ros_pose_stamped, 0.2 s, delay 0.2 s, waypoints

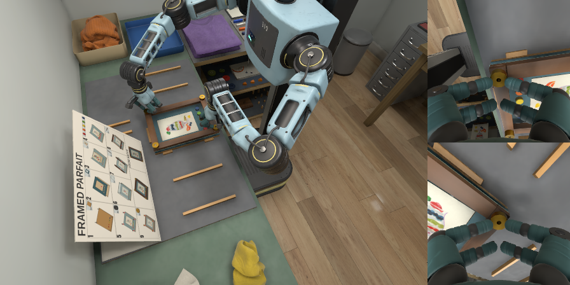R 547 -103 837, -6 -6 -100, 63 -77 0, 15, tips 19 -15 108, 19 16 108, -19 10 106, -19 -10 106. L 306 74 837, -1 -9 -100, 99 -17 0, 15, tips 19 15 108, 19 -16 108, -19 -10 106, -19 10 106. Base. Camera 510 643 1636, -18 -51 -84, -94 34 -1
right_pose: {position: {x: 0.5469, y: -0.1026, z: 0.8373}, orientation: {x: 0.941, y: 0.335, z: -0.040, w: 0.017}}
right_gripper: {position: 0.0148}
right_thumb: {thumb_x: 0.0186, thumb_y: -0.0151, thumb_z: 0.1082}
right_index: {index_x: 0.0186, index_y: 0.0160, index_z: 0.1083}
right_middle: {middle_x: -0.0186, middle_y: 0.0099, middle_z: 0.1059}
right_ring: {ring_x: -0.0186, ring_y: -0.0102, ring_z: 0.1062}
left_pose: {position: {x: 0.3059, y: 0.0745, z: 0.8370}, orientation: {x: 0.764, y: 0.643, z: -0.033, w: 0.030}}
left_gripper: {position: 0.0149}
left_thumb: {thumb_x: 0.0185, thumb_y: 0.0153, thumb_z: 0.1081}
left_index: {index_x: 0.0186, index_y: -0.0158, index_z: 0.1077}
left_middle: {middle_x: -0.0186, middle_y: -0.0100, middle_z: 0.1059}
left_ring: {ring_x: -0.0186, ring_y: 0.0100, ring_z: 0.1059}
base: {forward: 0.0000, left: 0.0000, turn_left: 0.000}

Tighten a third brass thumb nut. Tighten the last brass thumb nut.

right_pose: {position: {x: 0.5437, y: -0.0830, z: 0.8347}, orientation: {x: 0.979, y: -0.196, z: -0.047, w: -0.005}}
right_gripper: {position: 0.0003}
right_thumb: {thumb_x: 0.0186, thumb_y: -0.0115, thumb_z: 0.1068}
right_index: {index_x: 0.0186, index_y: 0.0108, index_z: 0.1063}
right_middle: {middle_x: -0.0186, middle_y: 0.0112, middle_z: 0.1067}
right_ring: {ring_x: -0.0186, ring_y: -0.0104, ring_z: 0.1069}
left_pose: {position: {x: 0.2903, y: 0.0869, z: 0.8347}, orientation: {x: 0.983, y: 0.178, z: -0.049, w: 0.010}}
left_gripper: {position: 0.0004}
left_thumb: {thumb_x: 0.0185, thumb_y: 0.0122, thumb_z: 0.1072}
left_index: {index_x: 0.0186, index_y: -0.0108, index_z: 0.1067}
left_middle: {middle_x: -0.0186, middle_y: -0.0096, middle_z: 0.1067}
left_ring: {ring_x: -0.0186, ring_y: 0.0106, ring_z: 0.1068}
